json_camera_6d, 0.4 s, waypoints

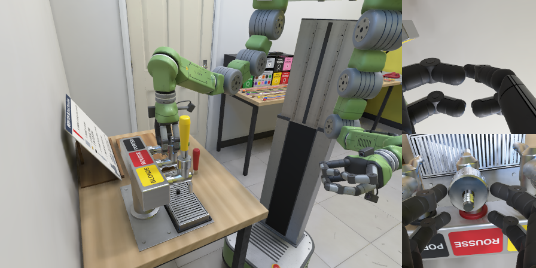R -110 36 732, -4 89 45, 37 43 -82, 46, tips 18 -31 146, 18 31 146, -18 30 146, -18 -31 146. L 284 115 497, -91 28 -29, 33 10 -94, 0, tips 0 0 147, 18 -11 108, -18 -11 108, -18 11 108. Base. Camera 605, 4 -89 -45
{"right": {"position": [-0.110, 0.036, 0.732], "rotation": [0.928, -0.131, 0.349, 0.371, 0.430, -0.823], "gripper": 0.046, "thumb": [0.018, -0.031, 0.146], "index": [0.018, 0.031, 0.146], "middle": [-0.018, 0.030, 0.146], "ring": [-0.018, -0.031, 0.146]}, "left": {"position": [0.284, 0.115, 0.497], "rotation": [0.237, 0.954, 0.184, 0.332, 0.098, -0.938], "gripper": 0.000, "thumb": [0.000, 0.000, 0.147], "index": [0.018, -0.011, 0.108], "middle": [-0.018, -0.011, 0.108], "ring": [-0.018, 0.011, 0.108]}, "base": [0.000, 0.000, 0.000]}

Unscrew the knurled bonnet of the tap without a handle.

{"right": {"position": [-0.109, 0.029, 0.746], "rotation": [0.860, 0.261, -0.439, -0.509, 0.366, -0.779], "gripper": 0.045, "thumb": [0.018, -0.031, 0.146], "index": [0.018, 0.031, 0.146], "middle": [-0.018, 0.029, 0.146], "ring": [-0.018, -0.030, 0.146]}, "left": {"position": [0.284, 0.115, 0.497], "rotation": [0.238, 0.954, 0.183, 0.331, 0.097, -0.938], "gripper": 0.000, "thumb": [0.000, 0.000, 0.147], "index": [0.018, -0.012, 0.109], "middle": [-0.018, -0.012, 0.108], "ring": [-0.018, 0.011, 0.109]}, "base": [0.000, 0.000, 0.000]}
